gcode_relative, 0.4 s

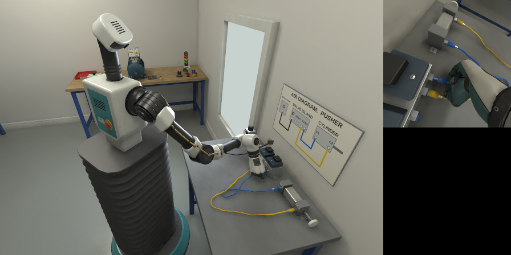R 442 -536 23, 37 1 -93, -68 -68 -27, 0, tips 13 38 105, 19 55 108, 7 45 63, -10 43 56, -22 42 51. Base. Camera -447 -730 892, 66 51 -55, 61 -79 -1

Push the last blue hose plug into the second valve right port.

G91 G1 X1.6 Y-1.4 Z-2.7 A-0.1 B-0.1 C0.0 S0.5
